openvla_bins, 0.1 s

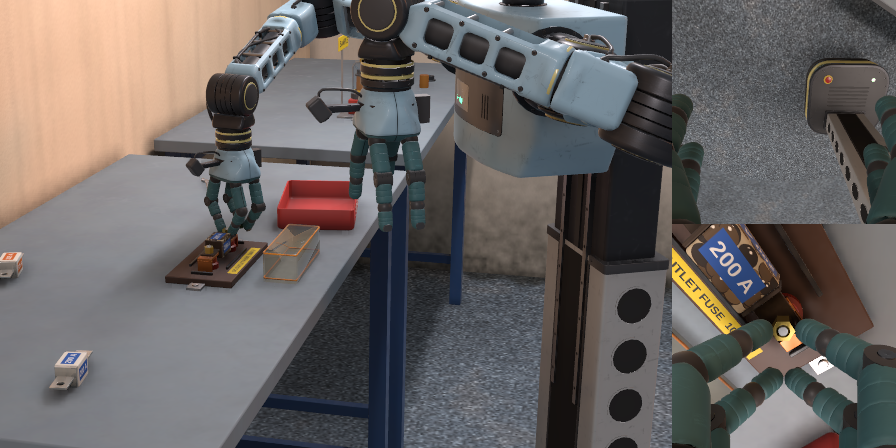R -168 1 1880, 0 95 30, -68 -22 70, 13, tips 19 -14 130, 19 15 131, -19 8 129, -19 -8 129. L 57 -25 1284, 0 95 30, -24 -29 93, 112, tips 19 66 131, 19 -66 131, -19 -66 131, -19 66 131. Base. Camera 1466, 0 -95 -30

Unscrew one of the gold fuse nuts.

129 128 128 128 136 131 25 128 128 128 128 128 128 128 128 128 128 128 128 128 128 128 128 128 128 255 128 128 128 128 128 128 128 128 128 128 128 128 128 128 128
